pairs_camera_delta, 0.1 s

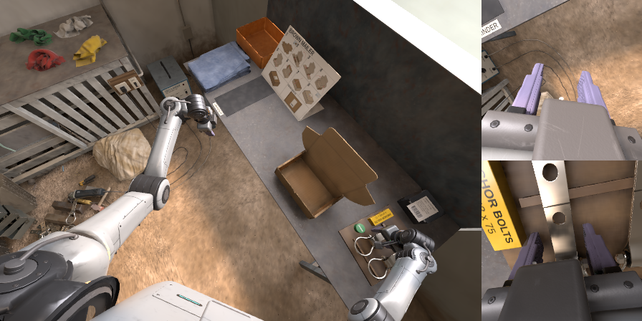R 633 346 836, 11 31 94, 42 85 -33, 56. L -137 -150 855, 11 19 98, -2 98 -19, 48. Base. Camera 1730, 0 -36 -93

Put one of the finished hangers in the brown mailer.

R: position x=+0 y=+0 z=+0 rotation rx=+0.0 ry=+0.2 rz=+0.5 grip=-28 | L: rotation rx=+0.0 ry=+0.0 rz=-0.1 | base forward=+0 left=+0 turn_left=+0.0
